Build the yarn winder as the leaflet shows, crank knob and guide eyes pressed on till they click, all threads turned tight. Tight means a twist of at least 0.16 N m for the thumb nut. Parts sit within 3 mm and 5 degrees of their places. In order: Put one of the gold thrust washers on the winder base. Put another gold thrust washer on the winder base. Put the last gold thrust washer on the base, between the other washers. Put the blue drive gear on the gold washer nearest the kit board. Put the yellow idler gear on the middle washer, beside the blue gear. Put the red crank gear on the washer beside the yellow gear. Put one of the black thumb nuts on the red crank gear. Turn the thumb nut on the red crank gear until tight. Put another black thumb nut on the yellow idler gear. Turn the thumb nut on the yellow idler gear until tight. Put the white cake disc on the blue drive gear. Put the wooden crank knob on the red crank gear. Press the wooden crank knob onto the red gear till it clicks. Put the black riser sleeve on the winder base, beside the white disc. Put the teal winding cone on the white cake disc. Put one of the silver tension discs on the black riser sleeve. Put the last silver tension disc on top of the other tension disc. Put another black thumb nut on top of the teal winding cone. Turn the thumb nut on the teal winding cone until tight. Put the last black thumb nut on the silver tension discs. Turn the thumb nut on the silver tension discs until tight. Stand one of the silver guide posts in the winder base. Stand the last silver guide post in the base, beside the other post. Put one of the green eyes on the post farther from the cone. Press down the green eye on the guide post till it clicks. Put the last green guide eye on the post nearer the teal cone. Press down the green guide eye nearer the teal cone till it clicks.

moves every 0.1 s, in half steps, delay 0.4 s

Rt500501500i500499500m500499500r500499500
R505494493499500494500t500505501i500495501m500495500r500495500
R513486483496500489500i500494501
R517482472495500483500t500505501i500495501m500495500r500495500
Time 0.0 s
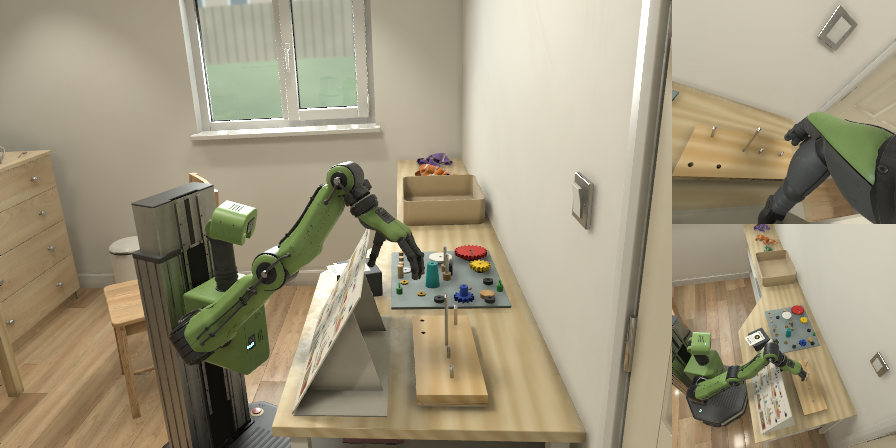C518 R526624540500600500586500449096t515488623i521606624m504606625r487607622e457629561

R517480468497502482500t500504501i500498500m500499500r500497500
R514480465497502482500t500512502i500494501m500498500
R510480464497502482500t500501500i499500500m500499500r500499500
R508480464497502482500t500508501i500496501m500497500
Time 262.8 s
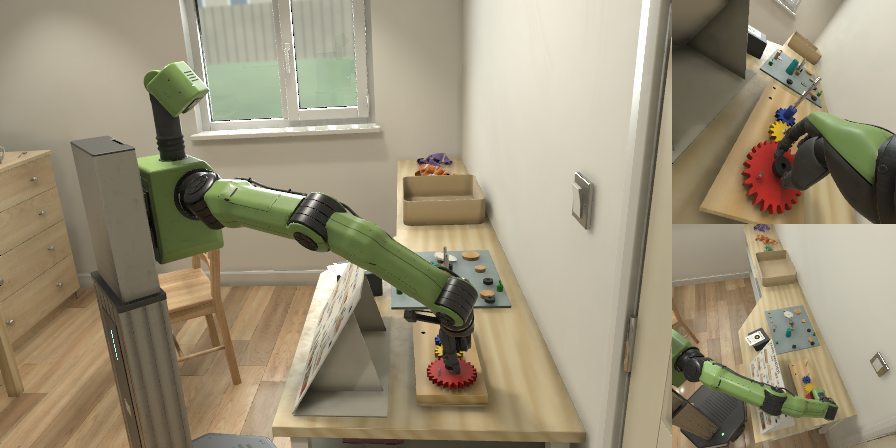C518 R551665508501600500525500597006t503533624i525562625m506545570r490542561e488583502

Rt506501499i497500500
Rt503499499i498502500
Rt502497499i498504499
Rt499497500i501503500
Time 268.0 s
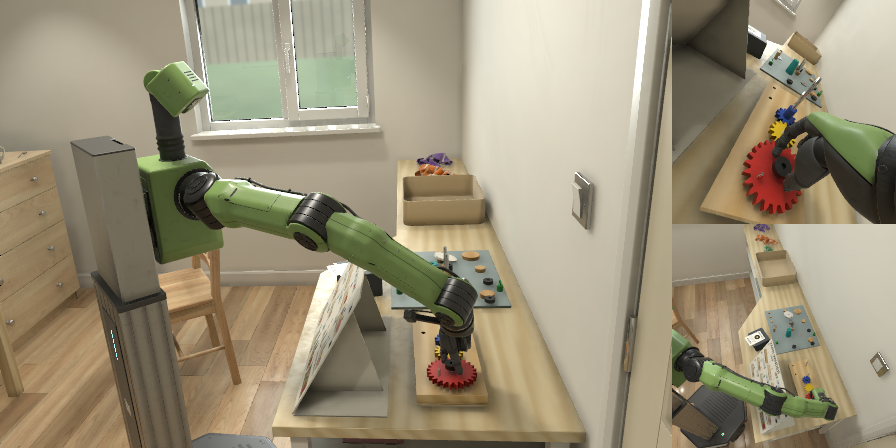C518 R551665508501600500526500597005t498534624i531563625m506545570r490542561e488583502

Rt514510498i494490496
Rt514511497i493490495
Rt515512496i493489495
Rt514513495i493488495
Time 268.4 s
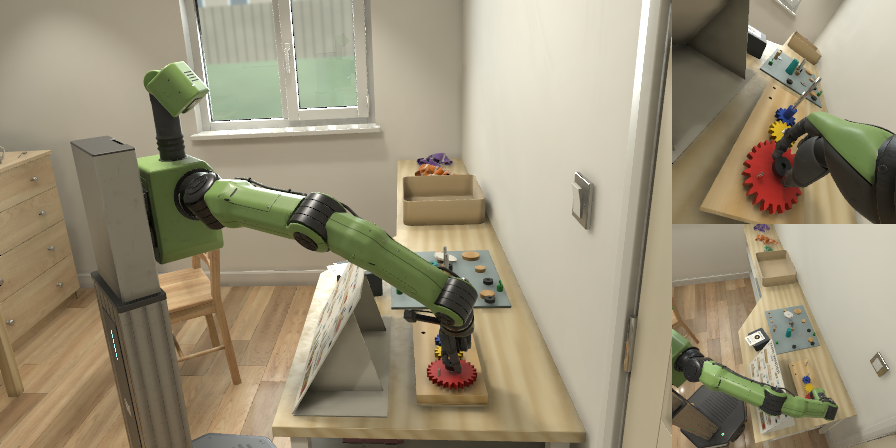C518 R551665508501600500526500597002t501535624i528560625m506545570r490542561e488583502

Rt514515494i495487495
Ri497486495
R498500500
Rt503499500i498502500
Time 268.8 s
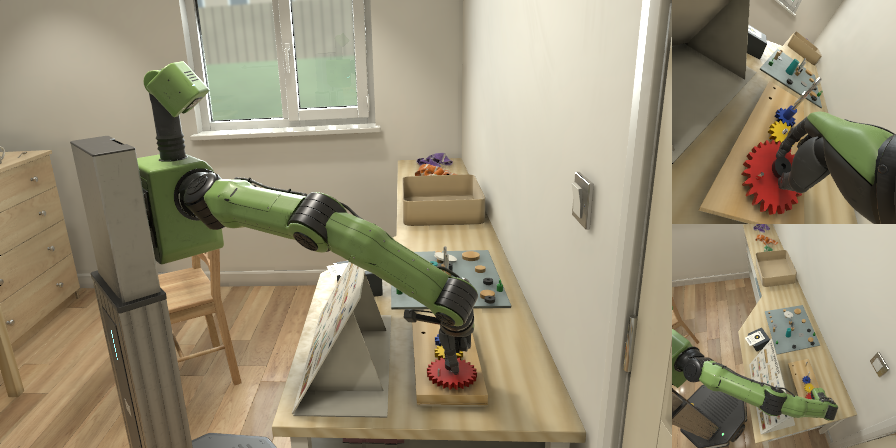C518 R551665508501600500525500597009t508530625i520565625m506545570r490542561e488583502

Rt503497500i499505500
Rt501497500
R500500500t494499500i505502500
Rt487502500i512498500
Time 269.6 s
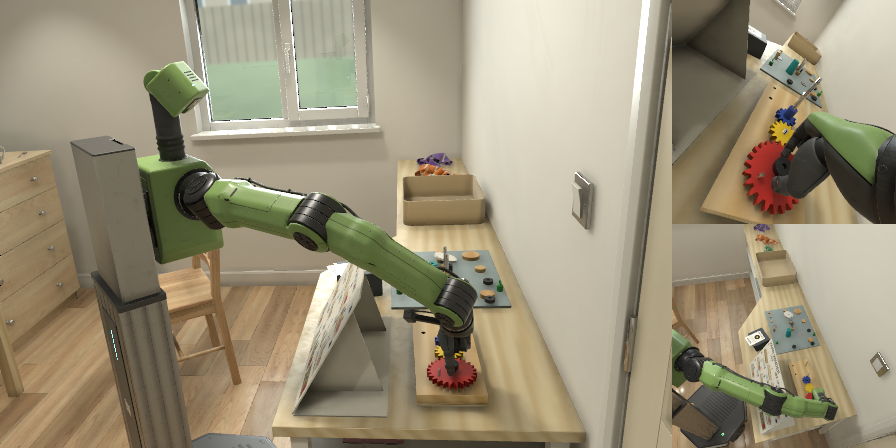C518 R551665508501600500526500597017t512526624i518570625m506545570r490542561e488583502

Rt512515498i493486496
Rt514510499i494489497
Ri494490496
Rt514510498i494490496
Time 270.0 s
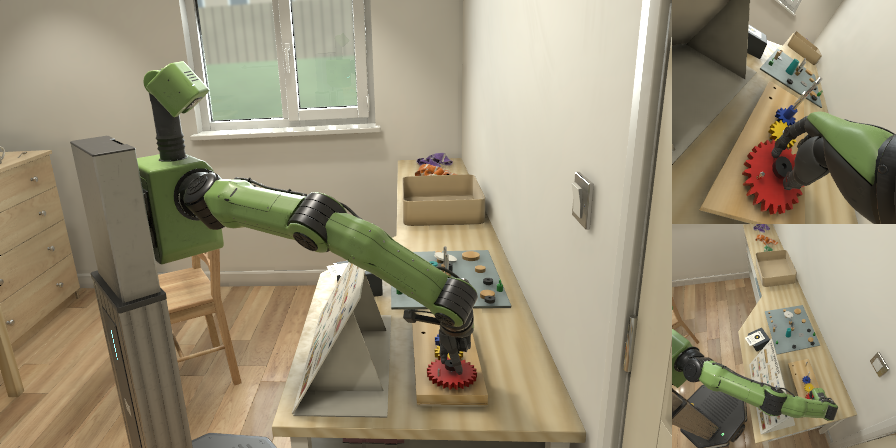C518 R551665508501600500526500597003t499535624i530561624m506545570r490542561e488583502

Rt514511497i493490495
Rt514512496i493489495
Rt514514495i493488495
Rt514515495i495487495
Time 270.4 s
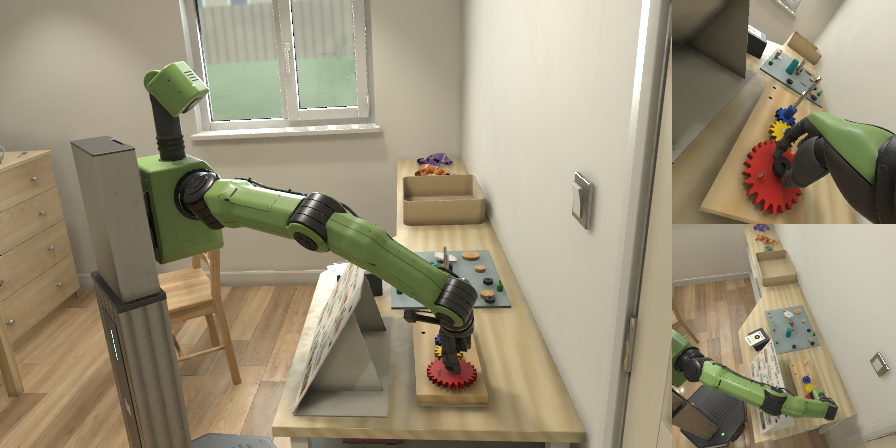C518 R551665508501600500526500597004t502534625i528561625m506545570r490542561e488583502

Rt513517494i496486495
hold
Rt505501499i498501500
Rt503498499i499504500
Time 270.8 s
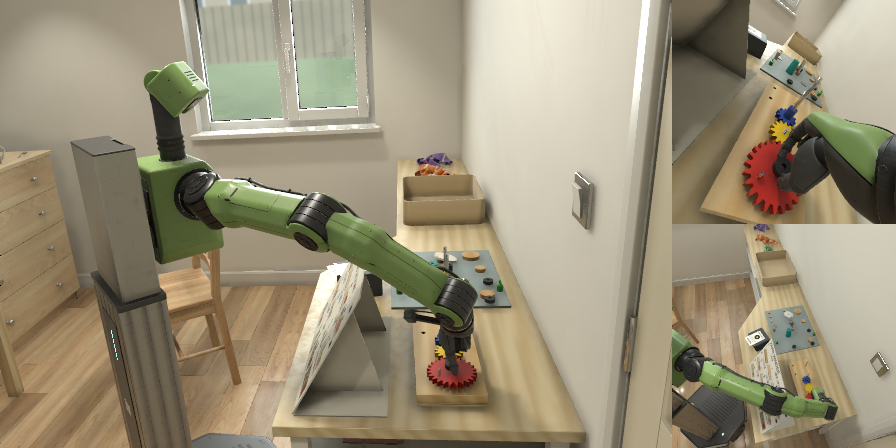C518 R551665508500600500525500597010t508530625i520565625m506545570r490542561e488583502

Rt501497500i499504500
Rt497498500i503502500
Rt489501500i510499500
Rt484506500i515495500
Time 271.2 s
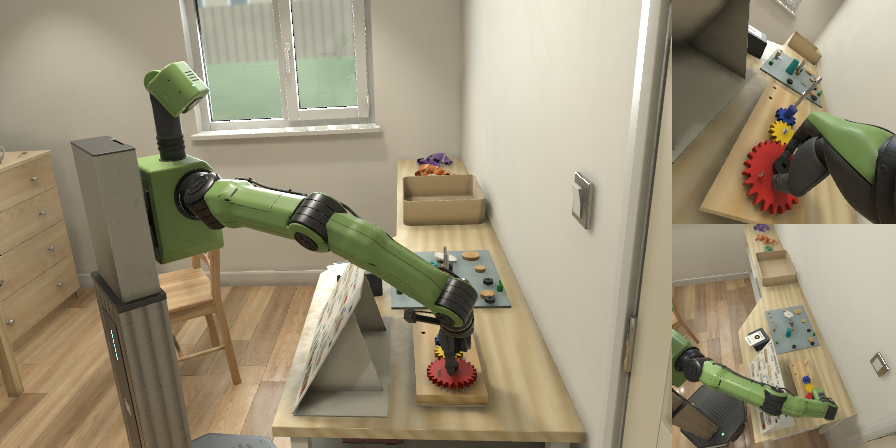C518 R551666508501600500525500597014t515527624i515568625m506545570r490542561e488583502

Rt485508500i514492500
Rt494509499i506491499
Rt504512499i497489498
Rt511515498i492486496
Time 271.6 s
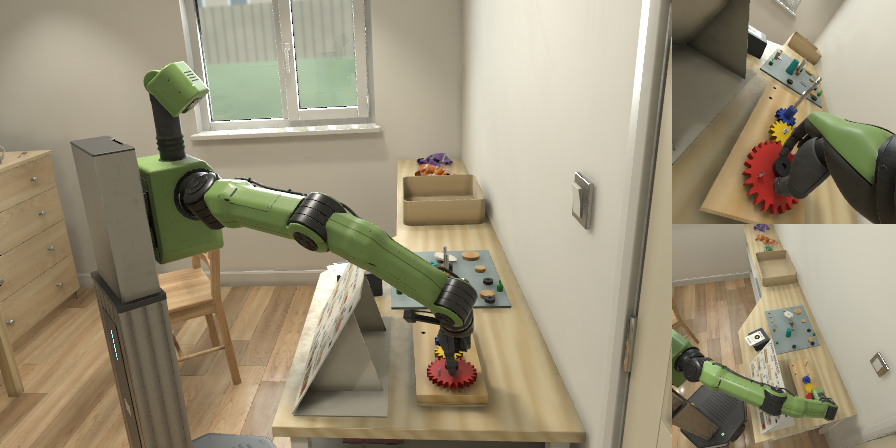C518 R551665508501600500526500597015t505527624i524569625m506545570r490542561e488583502

Rt514510500
Rt514510499i495490497
Rt514510498i495490496
Rt513511497i494490495
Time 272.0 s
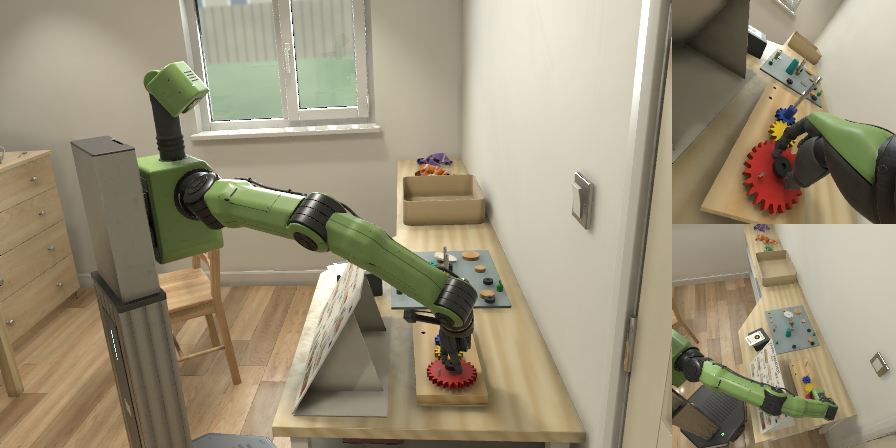C518 R551665508501600500526500597002t499535624i529560624m506545570r490542561e488583502

Rt513512496i493489495
Rt513514495i493489495
Rt513515495i494488495
Rt512516495
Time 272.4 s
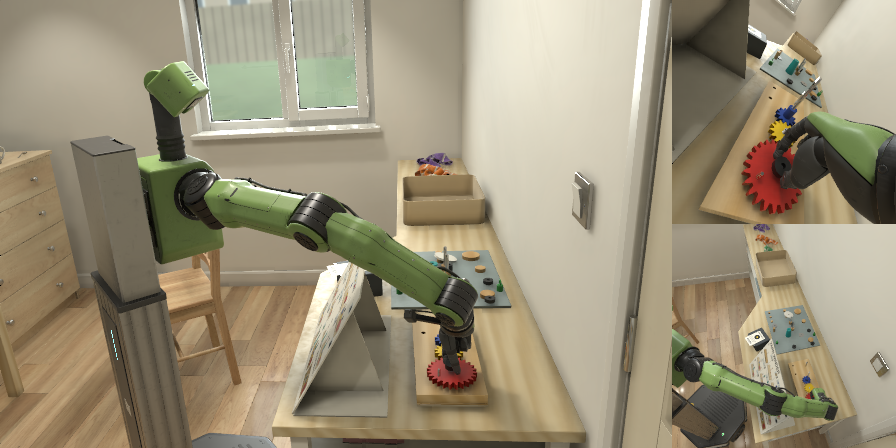C518 R551665508501600500526500597005t503533625i527561625m506545570r490542561e488583502

Ri498486496
Rt504501499i498501500
Rt503498499i499503500
Rt502496499i500505500
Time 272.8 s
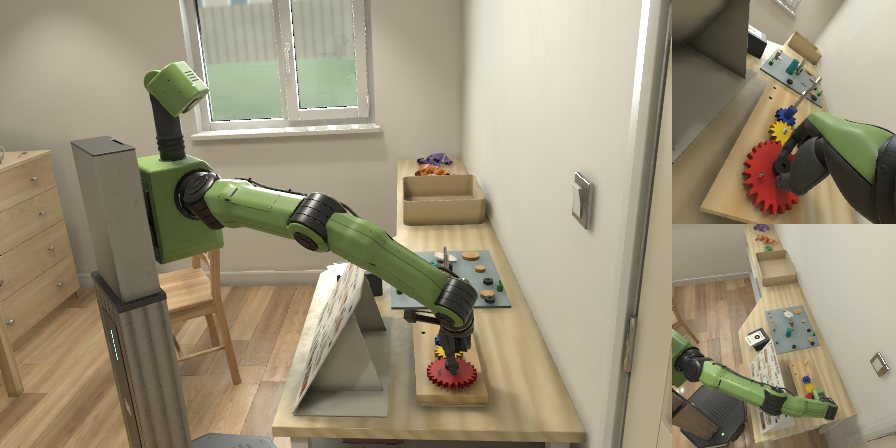C518 R551665508501600500525500597010t511530625i518565625m506545570r490542561e488583502

Rt499497500i501503500
Rt492499500i507501500
Rt485504500i512496500
Rt484508500i515493500
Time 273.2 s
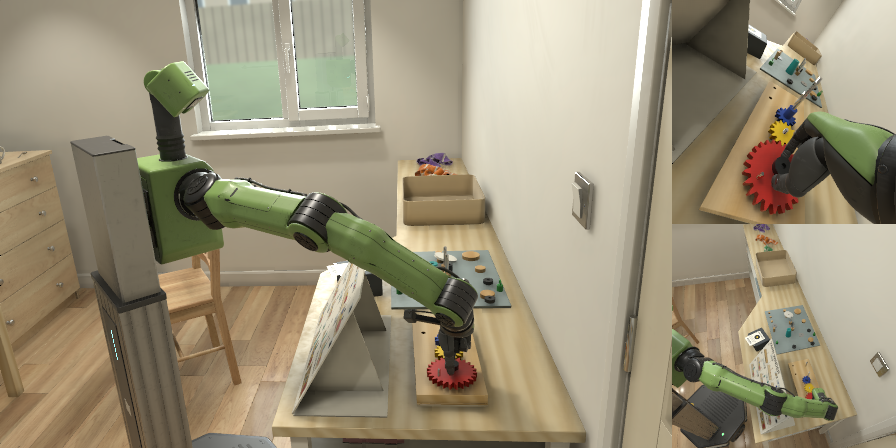C518 R551665508501600500525500597014t515528624i515568625m506545570r490542561e488583502

Rt490509500i510492500
Rt500511500i501490499
Rt509513499i494487497
Rt512515498i492486495
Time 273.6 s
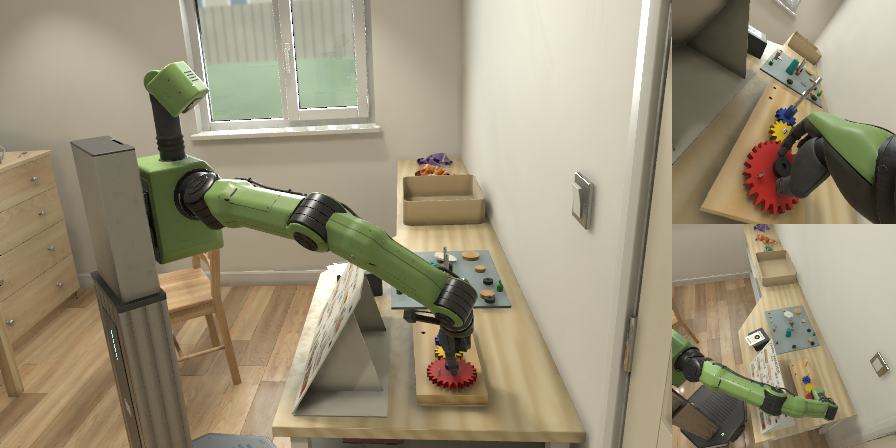C518 R551665508500600500526500597014t505527624i525568625m506545570r490542561e488583502

Rt513509499i494490497
Rt513509498i494491496
Rt514510498
Rt514511497i494490495
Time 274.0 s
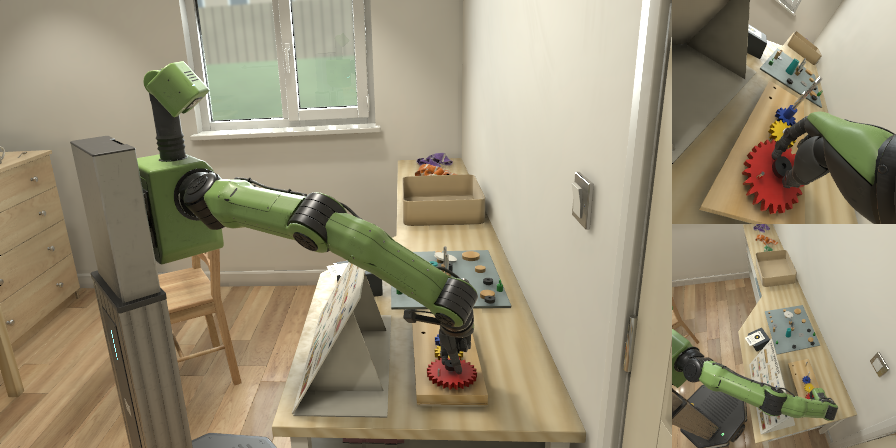C518 R551665507501600500526500597001t500536624i528559625m506545570r490542561e488583502

Rt514513496i494489495
Rt514514495i494488495
Ri495487495
Rt511516494i496486495
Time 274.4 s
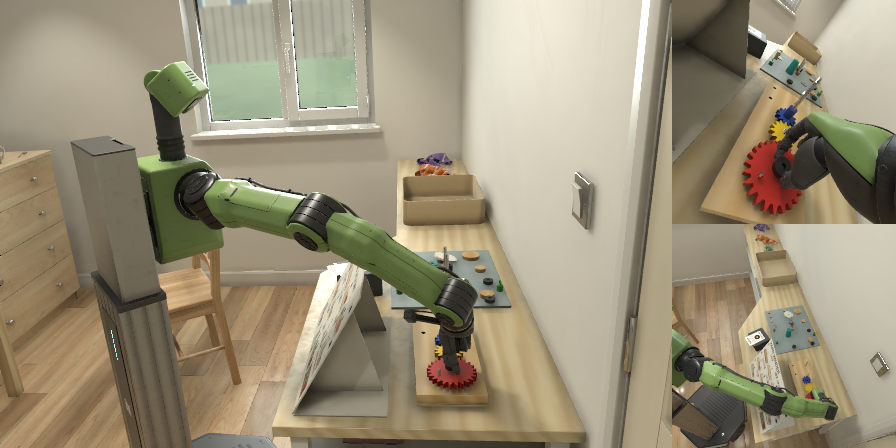C518 R551665508501600500526500597005t503533625i526562625m506545570r490542561e488583502

Rt510517494
Rt504500499i498502500
Rt502497499i499505500
Rt501496500
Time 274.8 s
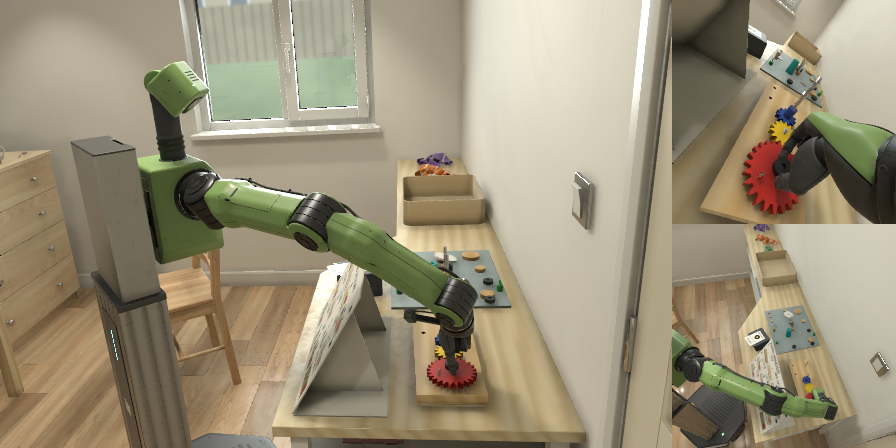C518 R551665508501600500525500597010t511530625i518565625m506545570r490542561e488583502

Rt495498500i504503500
Rt488501500i511499500
Rt484506500i515494500
Rt486508500i513492500
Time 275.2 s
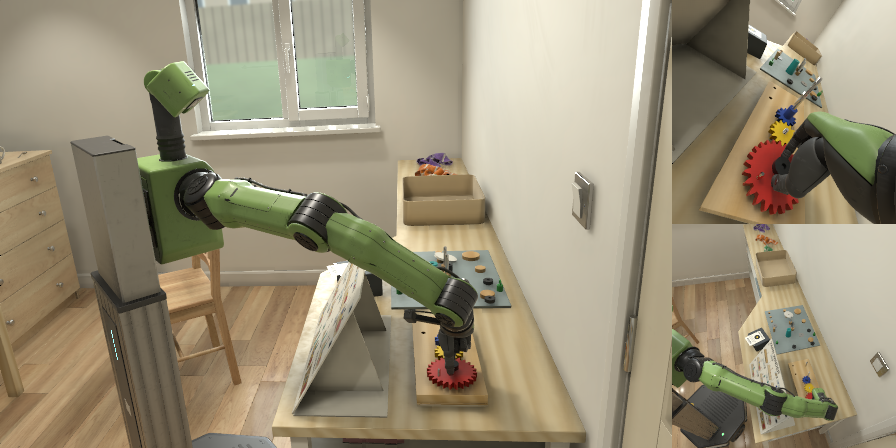C518 R551665508501600500525500597015t515527624i515569625m506545570r490542561e488583502

Rt496510500i505491499
Rt506513499i497488498
Rt512515498i492486496
Rt513510499
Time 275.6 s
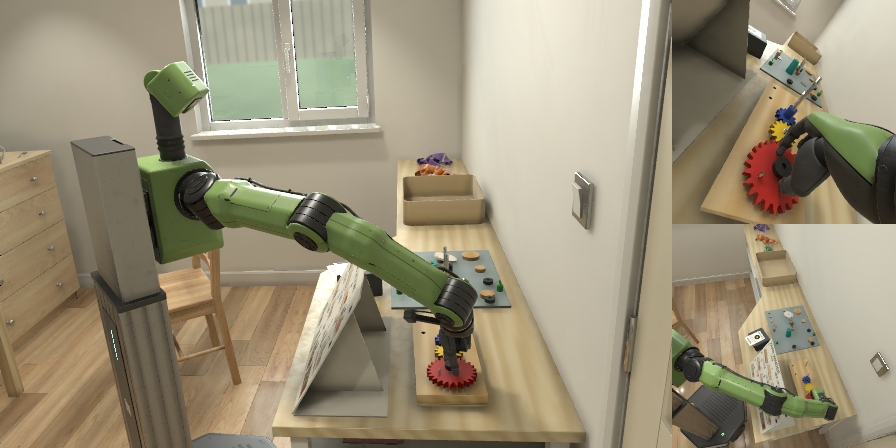C518 R551665508501600500526500597010t499530624i530566625m506545570r490542561e488583502

Rt513509499i494490497
Rt513510498i494490496
Rt514511497
Rt514512496i494489495
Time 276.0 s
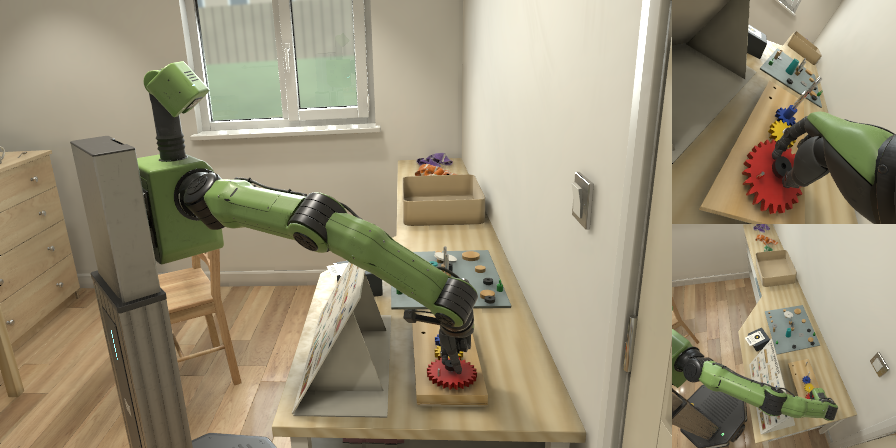C518 R551665508501600500526500597002t500536624i528560625m506545570r490542561e488583502

Rt515513496i494489495
Rt514515495i494488495
Rt513516494i495487495
hold
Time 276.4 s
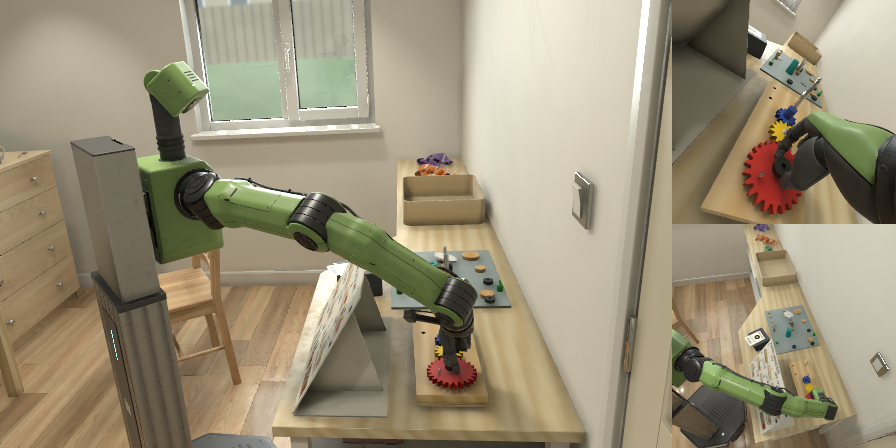C518 R551665508501600500525500597007t504532624i525563625m506545570r490542561e488583502

Rt505501499i497501500
Rt503498500i498503500
Rt502497500i499504500
R500500500t498498500i502503500
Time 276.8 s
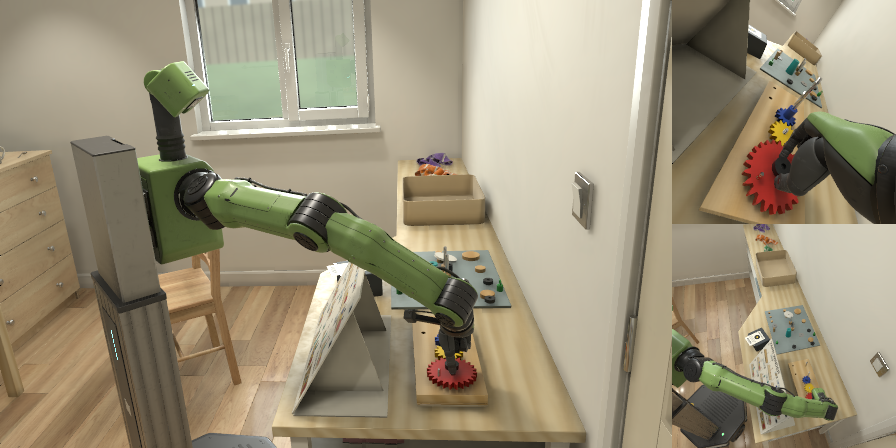C518 R551665508501600500525500597011t512529624i517566625m506545570r490542561e488583502

Rt491500500i508500500
Rt485504500i514496500
Rt484508500i514492500
Rt492509499i508492499
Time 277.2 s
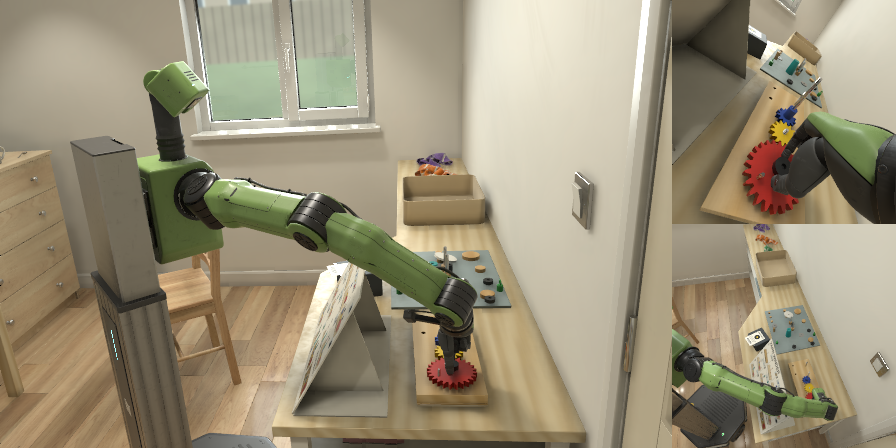C518 R551665508501600500526500597017t515526624i515570625m506545570r490542561e488583502

Rt502512499i499489498
Rt510514498i493487496
Rt512515498i493486496
Rt513510499i494490497
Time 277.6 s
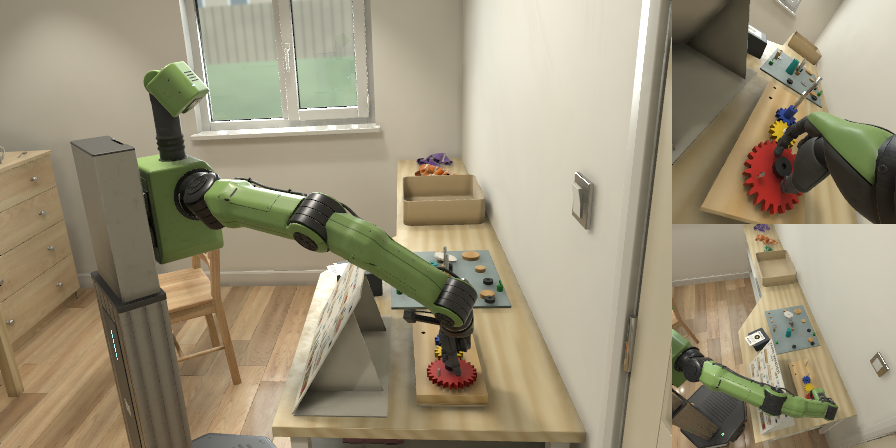C518 R551665508501600500526500597010t498530625i530565625m506545570r490542561e488583502

Rt514510499
Rt514510498i493490496
Rt515512496
Rt515513496i494489495
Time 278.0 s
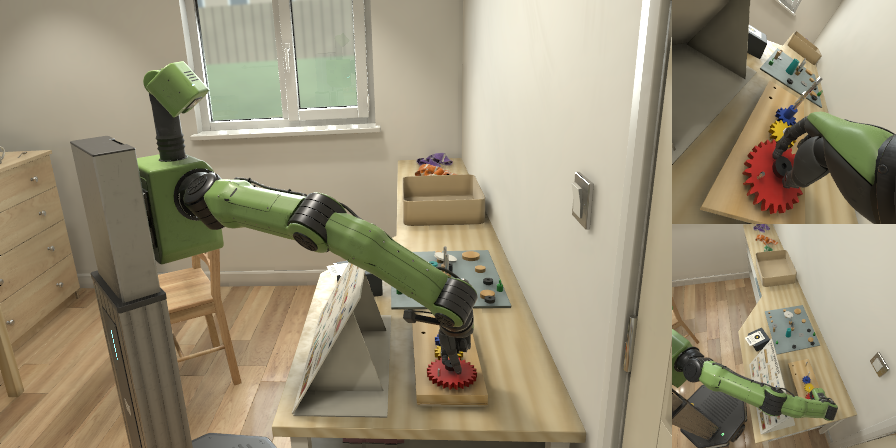C518 R551665508501600500526500597003t500535624i528560625m506545570r490542561e488583502

Rt514514495i494488495
Rt513516495i494486495
Rt512517494
Ri499485495
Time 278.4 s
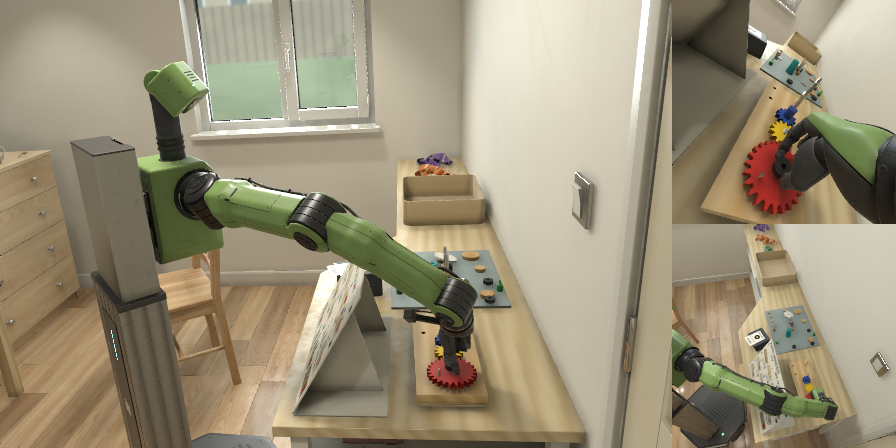C518 R551665508501600500525500597008t504531625i524564625m506545570r490542561e488583502

Rt502499499i499502500
Rt500496500i499505500
Rt499496500i500504500
Rt494499500i506502500
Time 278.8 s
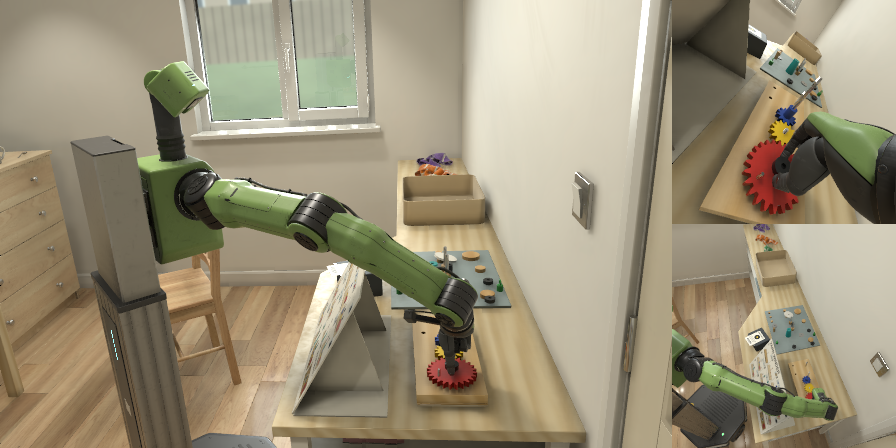C518 R551666508501600500526500597011t515529625i515566625m506545570r490542561e488583502

Rt487503500i512498500
Rt484507500i515493500
Rt488509499i511492499
Rt498510500i503490499
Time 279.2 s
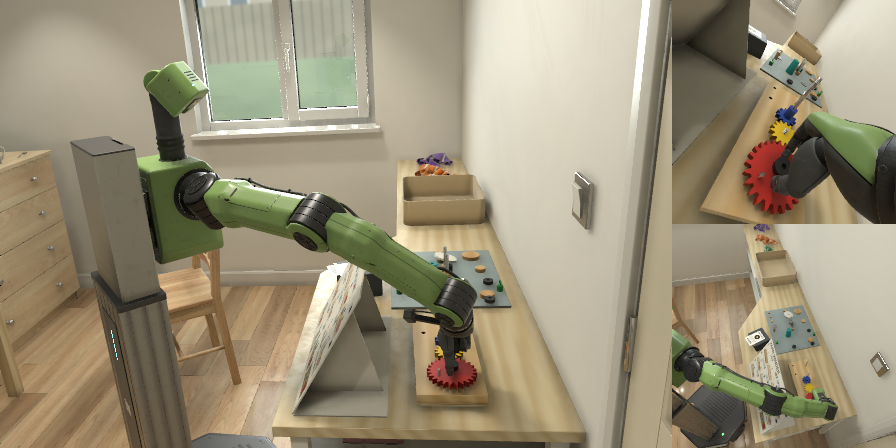C518 R551665508501600500526500597017t515526624i515571625m506545570r490542561e488583502

Rt507513499i495488497
Rt512515498i493486496
Rt513510499i494490497
Rt513509499
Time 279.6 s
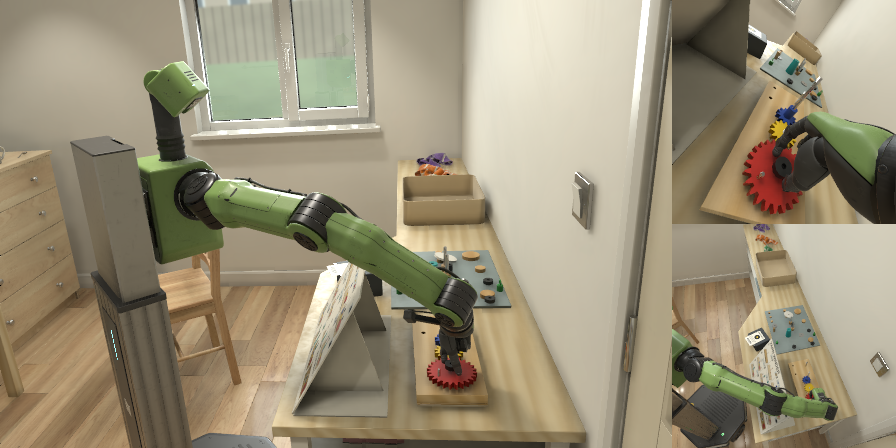C518 R551665508501600500526500597006t498533624i531563625m506545570r490542561e488583502

Rt514510498i494491496
Rt514511497i494490496
Rt514512496i493490495
Rt513514495i493489495
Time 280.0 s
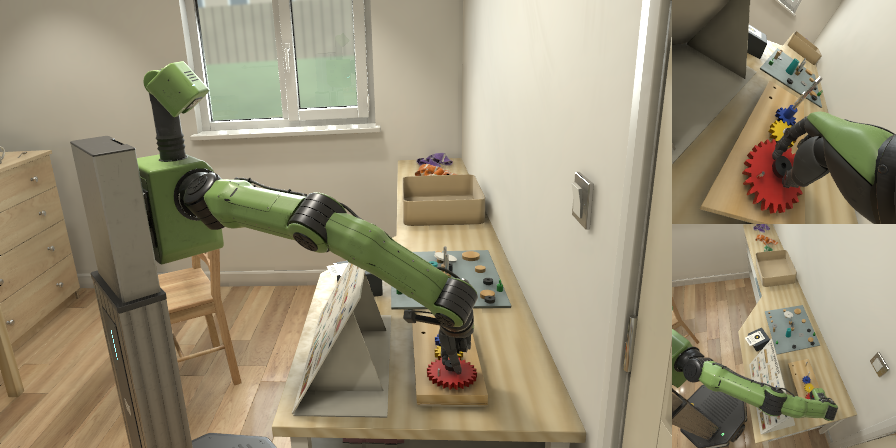C518 R551665507501600500526500597002t501535625i528560625m506545570r490542561e488583502

Rt513515495i494488495
Rt511517494
Rt509517494i499486496
Rt503500499i498501500
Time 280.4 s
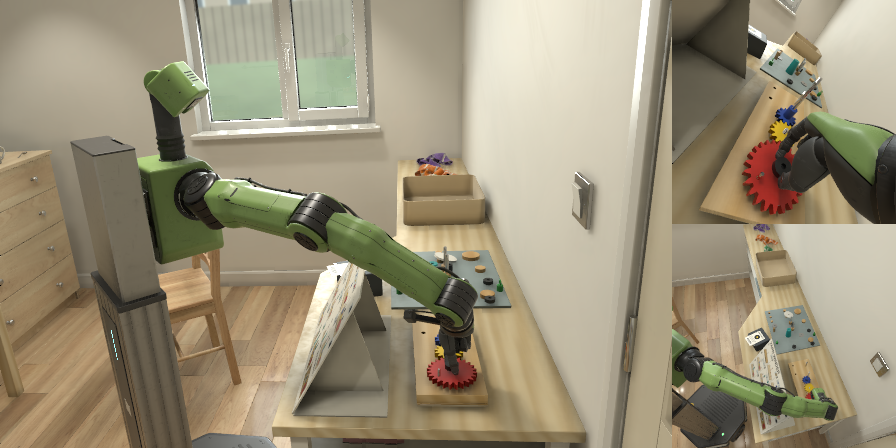C518 R551665508501600500525500597009t508530625i521564625m506545570r490542561e488583502

Rt502497499i499504500
Rt501496500i499505500
Rt497498500i503503500
Rt489501500i509500500
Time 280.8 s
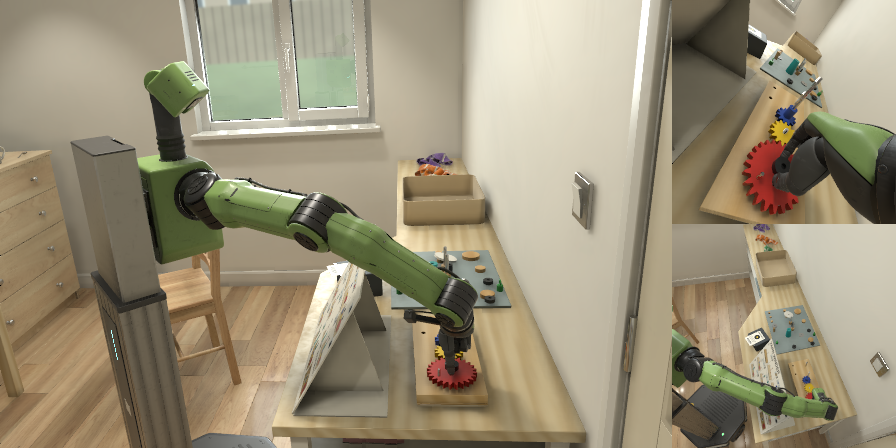C518 R551666508501600500525500597011t515529624i515566625m506545570r490542561e488583502

Rt484505500i514495500
Rt485508500i514492500
Rt494509500i507491499
Rt504512499i498489498
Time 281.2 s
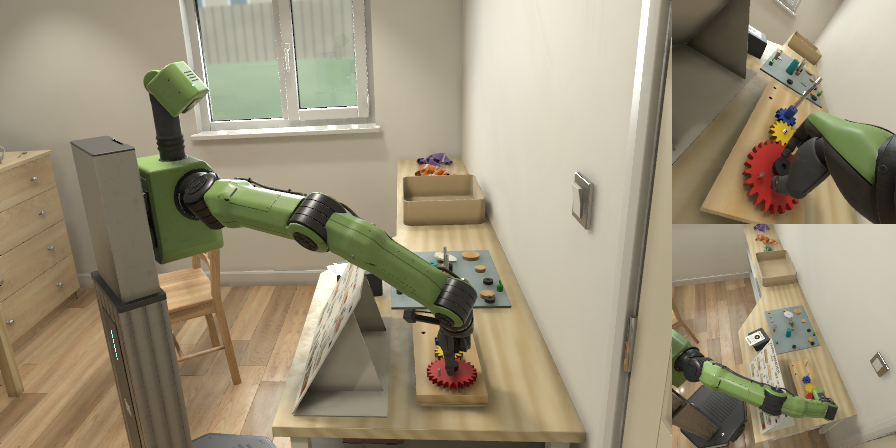C518 R551665508501600500526500597017t513526624i517571625m506545570r490542561e488583502

Rt511515498i492486496
Rt514510499
Ri494490497
Rt514509498i495490496
